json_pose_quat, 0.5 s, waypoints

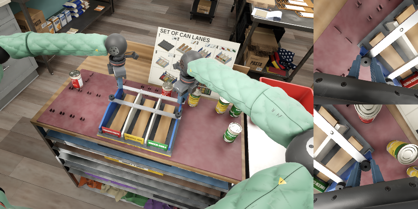R 799 -133 111, 0 0 -100, 95 -30 0, 24. L 729 164 111, 0 0 -100, -68 -73 0, 24. Camera 190 -282 756, 60 27 -75, 48 -87 7
{"right": {"position": [0.799, -0.133, 0.111], "rotation": [0.000, 0.806, 0.592, 0.002], "gripper": 0.024}, "left": {"position": [0.729, 0.164, 0.111], "rotation": [0.001, 0.931, -0.364, -0.001], "gripper": 0.024}}

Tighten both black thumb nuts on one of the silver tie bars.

{"right": {"position": [0.799, -0.134, 0.110], "rotation": [0.000, 0.804, 0.595, 0.001], "gripper": 0.037}, "left": {"position": [0.729, 0.164, 0.112], "rotation": [0.002, 0.931, -0.365, -0.001], "gripper": 0.039}}
